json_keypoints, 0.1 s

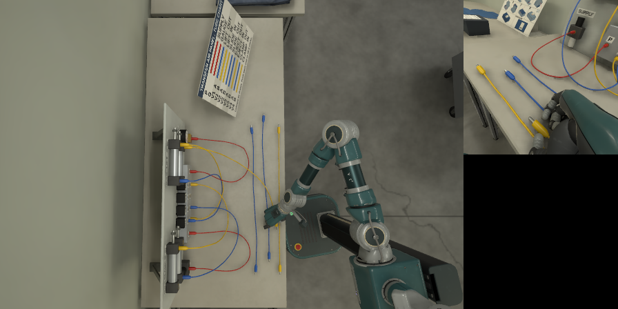R 313 -184 -1, -11 39 -91, 96 28 0, 14, tips 17 27 106, 17 68 108, 6 43 74, -10 40 66, -22 39 60. Camera 467 -437 1320, -1 -7 -100, -98 18 0
{"arm": {"points": [326.3, -230.6, 108.6, 296.6, -188.6, -1.1, 329.0, -179.3, -1.1], "thumb": [17.2, 26.7, 106.1], "index": [17.2, 67.6, 107.6], "middle": [6.1, 43.3, 74.0], "ring": [-9.8, 40.0, 66.3], "little": [-21.7, 38.5, 59.6]}}

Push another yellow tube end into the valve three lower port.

{"arm": {"points": [325.8, -230.8, 108.6, 297.8, -188.2, -1.1, 327.0, -179.9, -1.1], "thumb": [17.2, 30.8, 106.1], "index": [17.2, 63.6, 107.6], "middle": [5.8, 44.1, 73.5], "ring": [-10.0, 39.9, 65.7], "little": [-21.5, 38.6, 59.7]}}
